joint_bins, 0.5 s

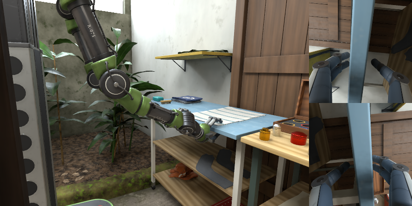R joints 3 14 52 44 -20 -53, 721 -184 784, 97 26 3, -3 -1 100, 50, tips 0 -34 145, 12 33 147, -12 33 147. L joints -25 13 53 -52 -26 66, 685 46 785, 100 2 4, 4 0 -100, 50, tips 0 34 146, 12 -33 147, -12 -33 147. Torso joints 637. Base. Camera 95 -903 1073, 36 92 -18, 93 -37 0

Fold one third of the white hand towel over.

128 130 123 135 130 121 102 128 128 128 128 128 128 128 128 128 128 130 123 123 130 134 101 128 128 128 128 128 128 128 128 128 128 128 128 128
